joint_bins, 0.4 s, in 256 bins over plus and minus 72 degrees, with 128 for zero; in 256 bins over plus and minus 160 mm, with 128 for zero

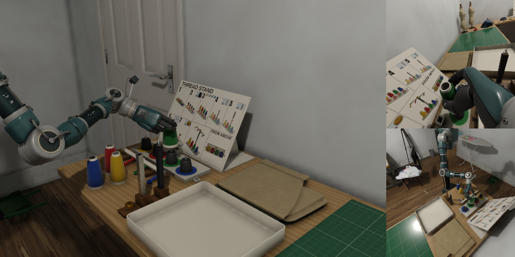R joints 9 29 1 93 -27 -77 133, 552 -500 955, 72 -32 -61, -40 -92 1, 37, tips 15 21 124, 24 71 125, 6 73 125, -10 42 56, -22 42 51. Torso joints 805. Base. Camera -473 -1095 1384, 84 41 -35, 43 -90 -2

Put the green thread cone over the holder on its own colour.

128 127 127 125 127 130 129 59 128 128 128 128 128 128 128 128 128 128 128 128 128 128 128 128 128 128 128
